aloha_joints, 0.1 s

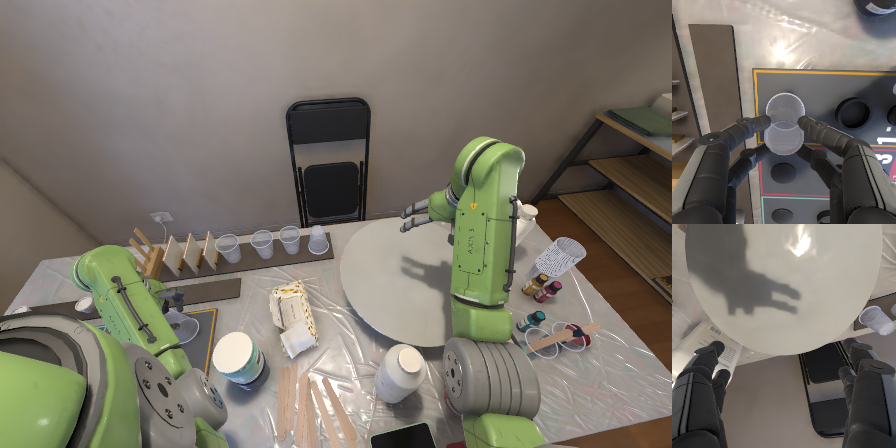R joints -3 -12 92 53 121 147 34, 553 -170 304, 34 2 -94, 0 100 2, 126, tips 18 -74 147, 18 74 147, -18 74 147, -18 -74 147. L joints 52 -38 90 54 49 -132 14, 303 479 112, 1 1 -100, -96 -29 -2, 28, tips 19 22 146, 18 -22 146, -18 -22 147, -18 22 147. Torso joints 677. Base. Camera 110 12 781, 65 9 -75, 14 -99 0
[0.906, -0.671, 1.577, 0.941, 0.854, -2.311, 0.242, 0.22, 0.019, 0.022, 0.146, 0.018, -0.022, 0.146, -0.018, -0.022, 0.147, -0.018, 0.022, 0.147, -0.058, -0.217, 1.599, 0.923, 2.109, 2.558, 0.598, 1.00, 0.018, -0.074, 0.147, 0.018, 0.074, 0.147, -0.018, 0.074, 0.147, -0.018, -0.074, 0.147, 0.677, 0.000, 0.000, 0.000]

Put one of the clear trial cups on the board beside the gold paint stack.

[0.904, -0.673, 1.551, 0.960, 0.831, -2.281, 0.223, 0.19, 0.018, 0.021, 0.146, 0.018, -0.019, 0.146, -0.018, -0.018, 0.145, -0.018, 0.018, 0.146, -0.058, -0.217, 1.599, 0.923, 2.109, 2.558, 0.598, 1.00, 0.018, -0.074, 0.147, 0.018, 0.074, 0.147, -0.018, 0.074, 0.147, -0.018, -0.074, 0.147, 0.677, 0.000, 0.000, 0.000]
